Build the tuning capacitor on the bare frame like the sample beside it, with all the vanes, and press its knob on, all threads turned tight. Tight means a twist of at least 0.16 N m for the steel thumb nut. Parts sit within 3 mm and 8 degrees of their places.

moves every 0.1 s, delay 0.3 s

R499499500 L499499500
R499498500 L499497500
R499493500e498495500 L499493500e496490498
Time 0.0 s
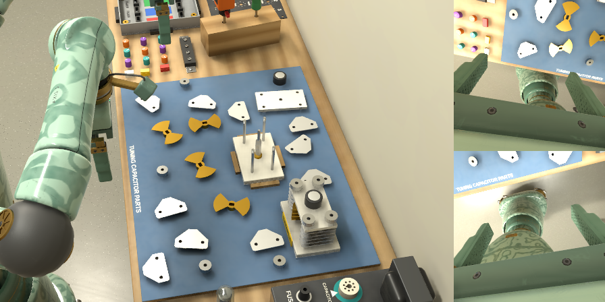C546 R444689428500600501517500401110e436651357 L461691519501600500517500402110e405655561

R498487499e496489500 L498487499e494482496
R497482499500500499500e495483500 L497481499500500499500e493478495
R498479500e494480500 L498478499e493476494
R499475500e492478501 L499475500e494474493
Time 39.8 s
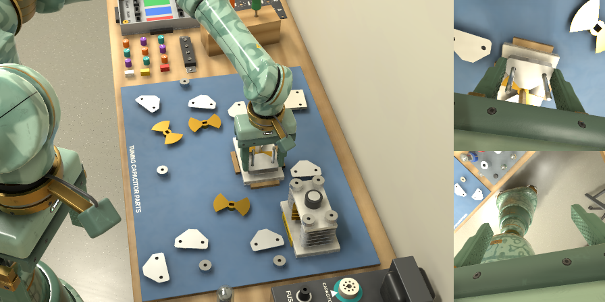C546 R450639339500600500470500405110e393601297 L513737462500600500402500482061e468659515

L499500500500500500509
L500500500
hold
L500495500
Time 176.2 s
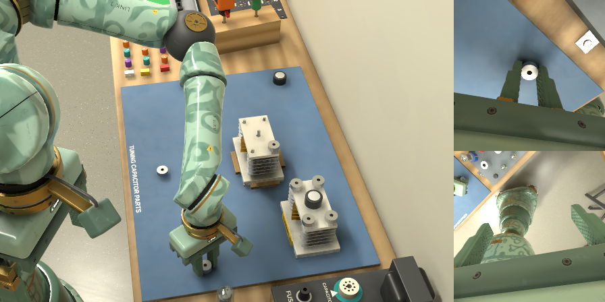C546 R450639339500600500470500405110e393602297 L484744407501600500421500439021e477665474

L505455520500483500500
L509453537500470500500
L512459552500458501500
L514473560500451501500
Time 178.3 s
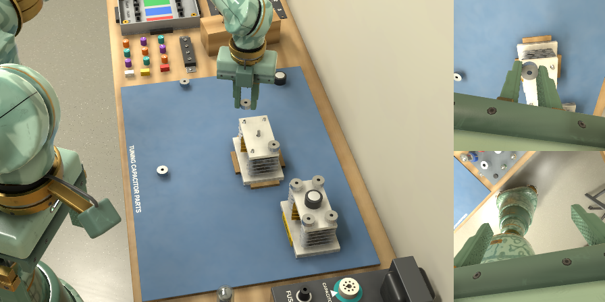C546 R450639339500600500470500405110e393602297 L504718487500600500599500485021e454642535

L498510490
L499511494
L500509498
L500505500
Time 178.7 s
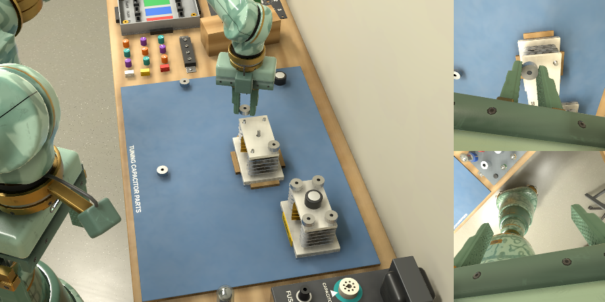C546 R450639339500600500470500405110e393602297 L503719484500600500599500485021e455642533

L500502500500502499500
L499500500500512500500
L499500500500524500500
L499500500500539500500e500499500
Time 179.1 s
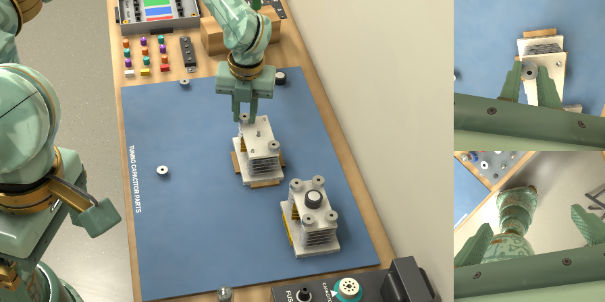C546 R450639339500600500470500405110e393602297 L503723482501600500599499485021e456644532

L499500500500551500500
L499500500500555500500
L499500500500556500500
L500500500500556500500
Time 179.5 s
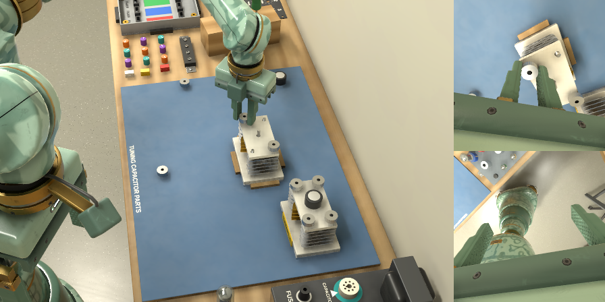C546 R450639339500600500470500405110e393602297 L503723482501600500581499442021e456644532

L500500500500557500500
L500500500500557500500e500500500
L500500500500556500500
L500500500500556500500
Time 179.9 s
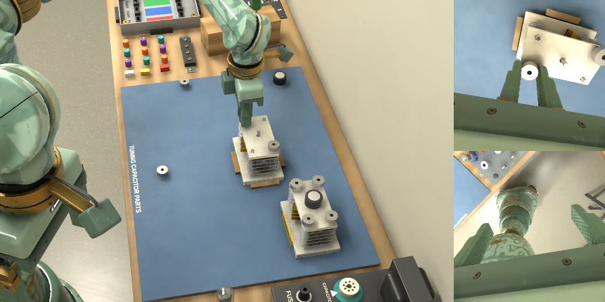C546 R450639339500600500470500405110e393602297 L503723482501600500509500400021e456645532

L500500500500556500500
L500500500500557500500
L500500500500557500500
L500500500500557500500
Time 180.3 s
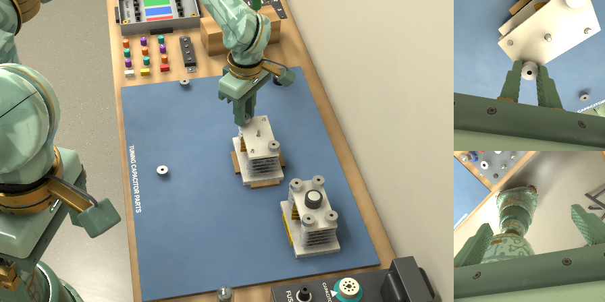C546 R450639339500600500470500405110e393602297 L503723483501600500430500428021e456646532

L500500500500557500500e500500500
L500500500500557500500
L500500500500556500500
L500500500500556500500
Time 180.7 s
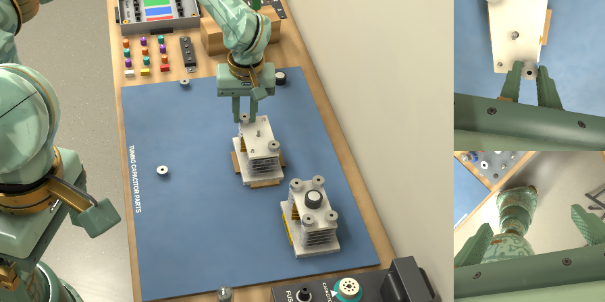C546 R450639339500600500470500405110e393602297 L503724483500600500400500508021e455648533

L500500500500557500500
L500500500500557500500e501500499
L500500500500557500500
L500500499500556500500
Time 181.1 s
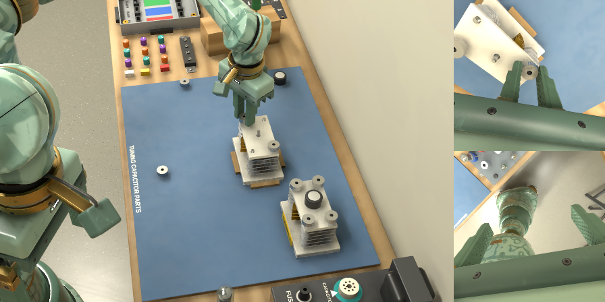C546 R450639339500600500470500405110e393602297 L503724483500600500441500581021e455648533

L500500499500556500500
L500500500500557500500
L500500500500555500500
L500500500500544500500
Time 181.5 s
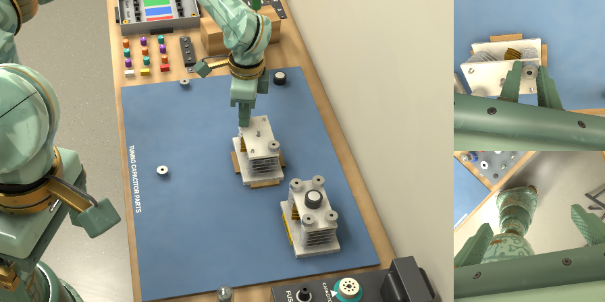C546 R450639339500600500470500405110e393601297 L503724482500600500524500597021e455649533

L500500500500531500500
L500500500500517500500
L500500500500506500500
hold
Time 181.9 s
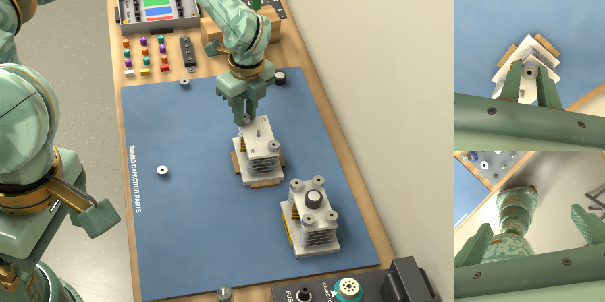C546 R450639338500600500470500405110e393601297 L503724482500600500579500561021e455650533

hold
L500500500500487500510e502496499
L500500500500473500507
L500500500500459500500
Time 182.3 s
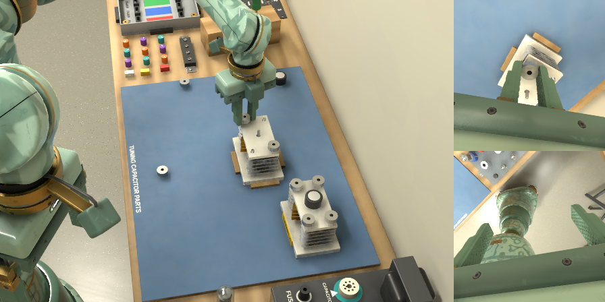C546 R450639339500600500470500405110e393601297 L503724482500600500588500548021e455650533

L500500500500448500500
L499500500500443500500
L499499500500441500500
L500499500500441500500
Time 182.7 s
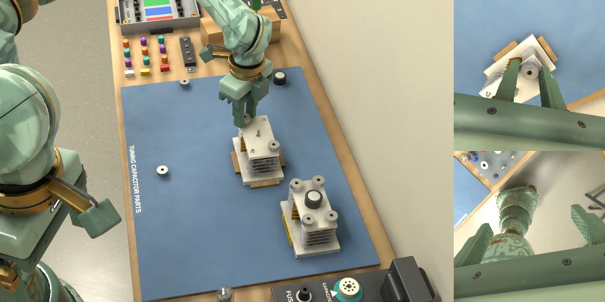C546 R450639338500600500470500405110e393602297 L504724482500600500564500577028e455649533

L500500500500442500500e502495499
L499500500500442500500
L499499500500442500500
L499500501500441501500
